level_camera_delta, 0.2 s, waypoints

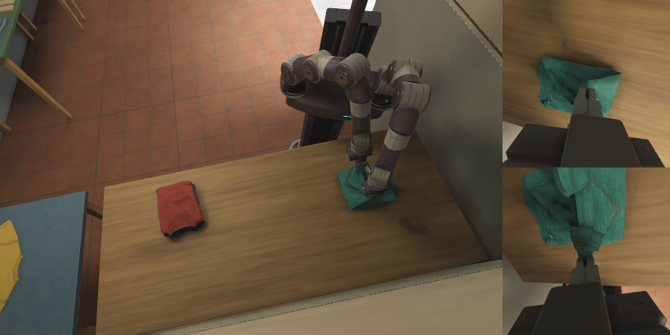R 408 1125 566, 23 97 6, -96 24 -18, 5. L 438 1124 405, 18 98 3, -97 18 -19, 5. Base. Camera 2073, -7 90 44, 100 7 0

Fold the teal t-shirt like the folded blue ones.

R524508505500500499502 L523508504500500498502 B500500500
